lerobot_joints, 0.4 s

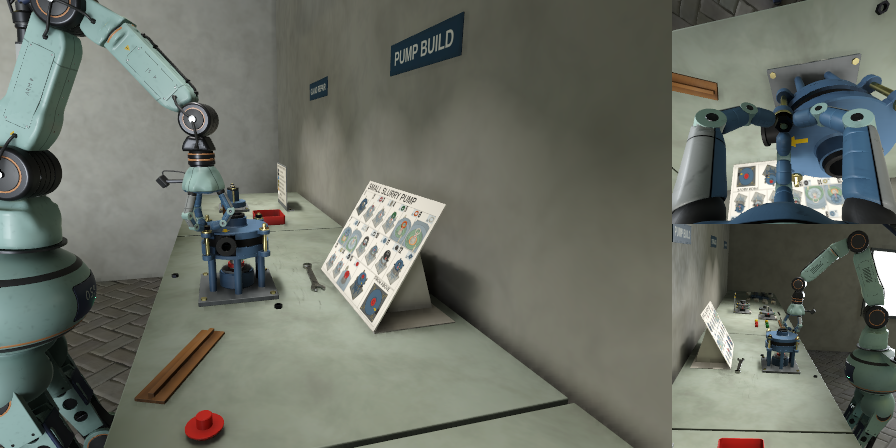R joints 14 12 121 2 42 -66, 383 -98 1029, 1 0 -100, 64 77 0, 23, tips 0 -19 133, 17 10 132, -17 9 133. Torso joints 312. Base. Camera 412 -1108 1258, 27 94 -22, 96 -27 1
{"j1.pos": 14.3, "j2.pos": 11.6, "j3.pos": 121.1, "j4.pos": 1.6, "j5.pos": 42.0, "j6.pos": -66.0, "grip.pos": 16, "thumb_x.pos": 0.0, "thumb_y.pos": -19.5, "thumb_z.pos": 132.8, "index_x.pos": 16.8, "index_y.pos": 9.9, "index_z.pos": 132.3, "middle_x.pos": -16.7, "middle_y.pos": 9.4, "middle_z.pos": 132.5, "t1.pos": 312.0, "forward.pos": 0.0, "left.pos": 0.0, "turn_left.pos": 0.0}

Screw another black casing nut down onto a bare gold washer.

{"j1.pos": 14.6, "j2.pos": 11.4, "j3.pos": 121.3, "j4.pos": 2.3, "j5.pos": 41.7, "j6.pos": -119.5, "grip.pos": 16, "thumb_x.pos": 0.0, "thumb_y.pos": -19.4, "thumb_z.pos": 132.8, "index_x.pos": 16.9, "index_y.pos": 10.0, "index_z.pos": 132.3, "middle_x.pos": -16.9, "middle_y.pos": 9.6, "middle_z.pos": 132.7, "t1.pos": 312.0, "forward.pos": 0.0, "left.pos": 0.2, "turn_left.pos": 0.0}
